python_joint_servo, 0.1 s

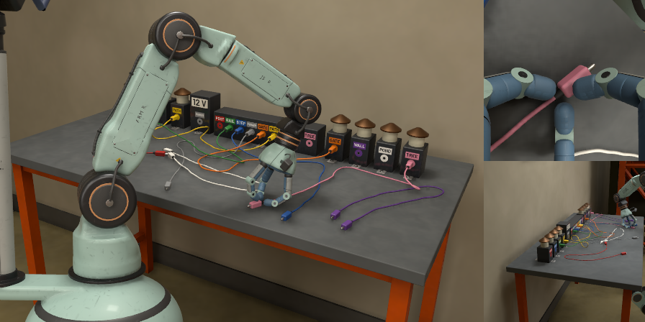R joints 71 18 104 5 80 -139, 112 -340 9, -26 39 -88, 48 85 23, 17, tips 0 -17 133, 14 8 133, -14 8 133. Torso joints 17. Base. Camera -1051 -278 582, 93 -1 -37, -1 -100 2
arm.servo_j([1.244, 0.308, 1.823, 0.088, 1.404, -2.434])
arm.gripper.move(0.017)
arm.move_thumb(0.000, -0.017, 0.133)
arm.move_index(0.014, 0.008, 0.133)
arm.move_middle(-0.014, 0.008, 0.133)
torso.move(0.017)
base.move(0.000, 0.000, 0.000)

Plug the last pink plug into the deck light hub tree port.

arm.servo_j([1.240, 0.319, 1.831, 0.090, 1.384, -2.433])
arm.gripper.move(0.018)
